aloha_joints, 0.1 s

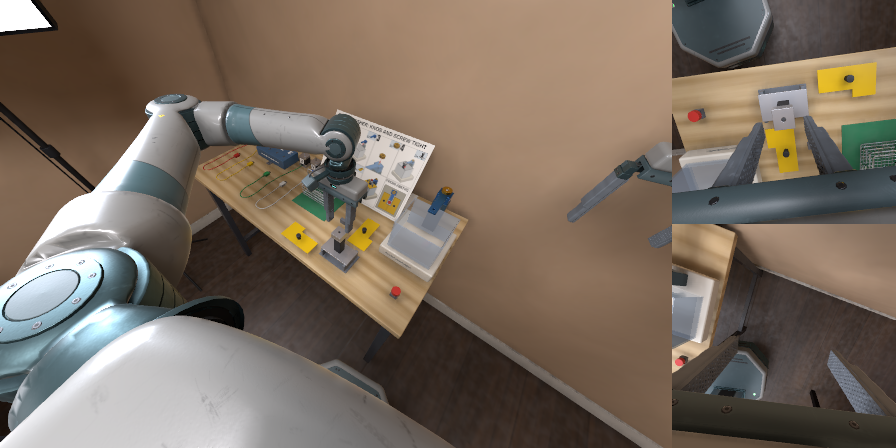R joints 82 45 -62 90 -96 113 -137, 647 -336 316, 0 0 -100, 0 -100 0, 128. L joints 84 49 -88 126 85 -90 -113, 485 221 186, 0 0 -100, 18 98 0, 56. Torso joints 740. Base. Head 28 51. Camera 123 37 680, 55 30 -78, 47 -88 0
[1.466, 0.858, -1.529, 2.204, 1.491, -1.578, -1.978, 0.44, 1.439, 0.788, -1.076, 1.576, -1.670, 1.969, -2.398, 1.00, 0.740, 0.000, 0.000, 0.000, 0.492, 0.887]

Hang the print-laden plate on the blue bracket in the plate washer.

[1.449, 0.861, -1.537, 2.202, 1.473, -1.569, -1.983, 0.44, 1.439, 0.788, -1.076, 1.576, -1.671, 1.969, -2.398, 1.00, 0.740, 0.000, 0.000, 0.000, 0.492, 0.887]
